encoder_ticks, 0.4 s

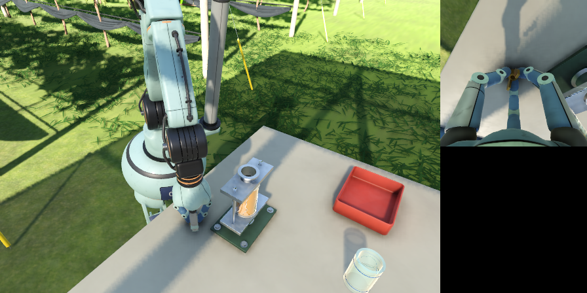R joints 9 0 134 3 35 -50, 298 -51 17, 0 0 -100, 78 62 0, 11, tips 0 -14 147, 11 7 147, -12 7 147. Torso joints 143. Camera 705 -198 581, -70 39 -60, 49 87 0
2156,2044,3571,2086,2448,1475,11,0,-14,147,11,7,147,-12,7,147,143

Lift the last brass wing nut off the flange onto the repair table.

2156,2044,3570,2087,2449,1474,26,0,-26,147,21,13,147,-22,13,147,143
